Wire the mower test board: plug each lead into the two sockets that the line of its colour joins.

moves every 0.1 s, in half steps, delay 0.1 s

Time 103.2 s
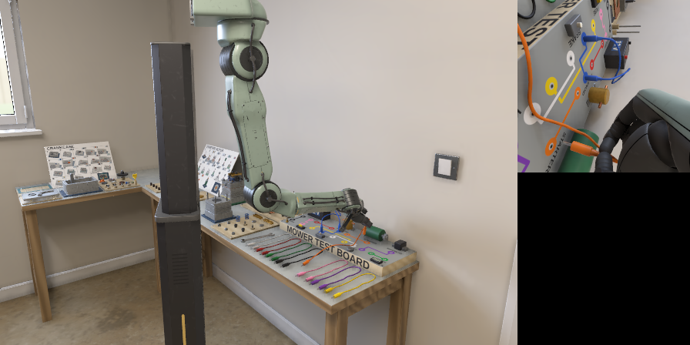C514 R612642607579556524470500596000t523547629i525563631m508554576r486552568e502586531

hold
Rt503523485i505477483m500500499r500500499
R500502500t502520488i504481486m500500498
Rt502516491i504484489m500501497r500501498
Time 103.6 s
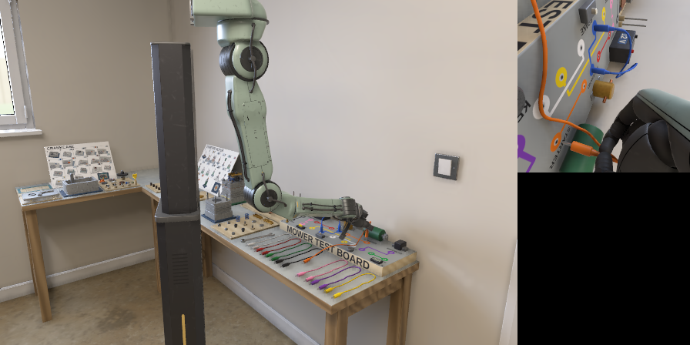C514 R612644607581553524471500596000t523547629i525563631m508554576r486552567e502586531

R505502504t501512493i503488492m500501498
R509504506m499500500
R509506506m500499501r500500501
R509506506i503487492m500499502
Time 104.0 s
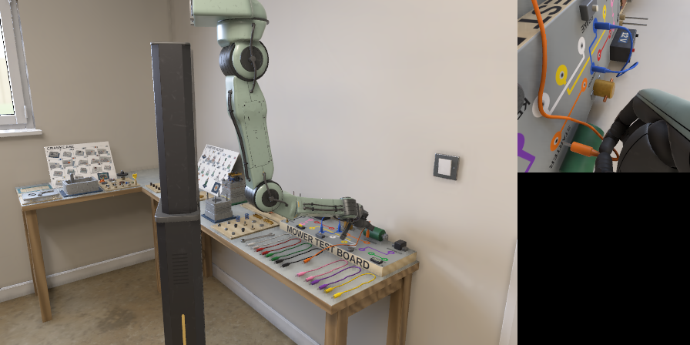C514 R614645608581553524471500596000t523547629i525563631m508555574r486553566e504586532

R505506504r500499501
R501510502
R500510500
R500506500
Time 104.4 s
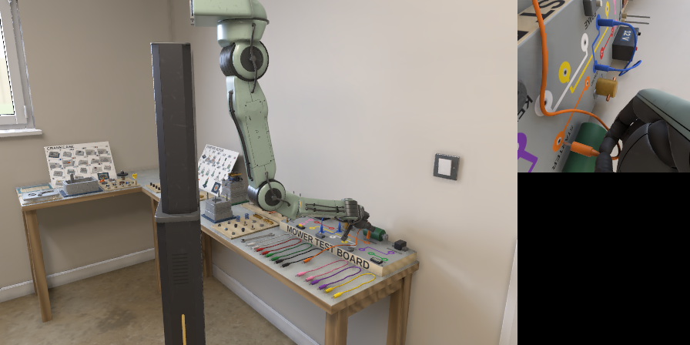C514 R615647609581553524471500596000t523547629i525563632m508554575r486552567e505585533

R500506500
R499508498
R495510496t501515492i503485490
R491510494t502517490i504483488
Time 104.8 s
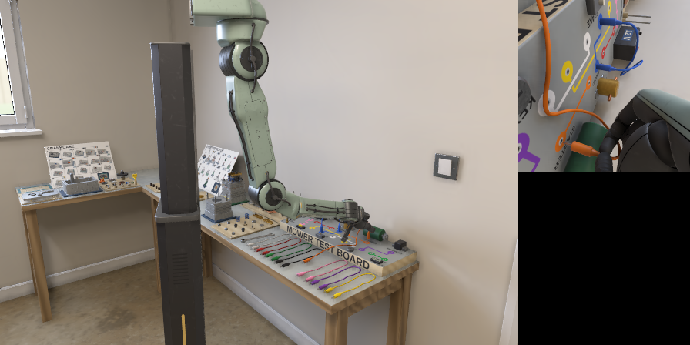C514 R615647609582552524471500596000t523547629i525563632m508554575r486552567e505585533

R489512493t502519488i504481486
R489514493t503522486i505479484
Rt503524484i505477482
Rt504525484i506476482
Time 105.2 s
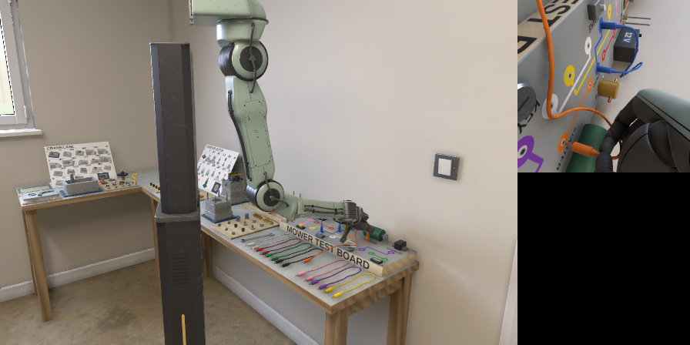C514 R613647608582552524471500596000t523547628i525563631m508554575r486552567e504586532

hold
hold
R497506499
R497500499
